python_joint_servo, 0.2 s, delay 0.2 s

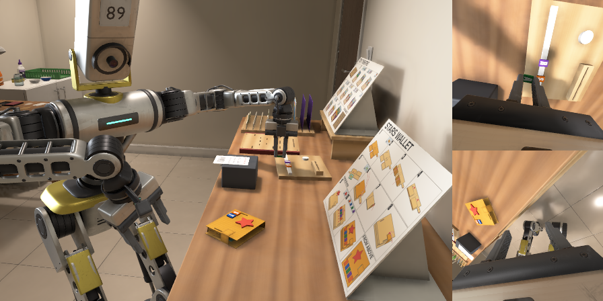R joints 100 50 -97 109 -68 69 -129, 412 -115 96, -4 42 -91, 7 -90 -42, 70. L joints 108 112 -98 108 -94 100 -59, 246 546 66, 0 1 -100, 82 58 0, 19. Torso joints 282. Base. Camera 990 -481 505, -67 67 -32, 71 71 1
right.servo_j([1.750, 0.874, -1.694, 1.909, -1.189, 1.200, -2.252])
right.gripper.move(0.070)
left.servo_j([1.879, 1.947, -1.710, 1.879, -1.639, 1.748, -1.025])
left.gripper.move(0.019)
torso.move(0.282)
base.move(0.000, 0.000, 0.000)

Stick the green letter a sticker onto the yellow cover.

right.servo_j([1.750, 0.874, -1.694, 1.908, -1.189, 1.200, -2.252])
left.servo_j([1.847, 1.750, -1.743, 2.081, -1.569, 1.678, -0.747])
left.gripper.move(0.010)
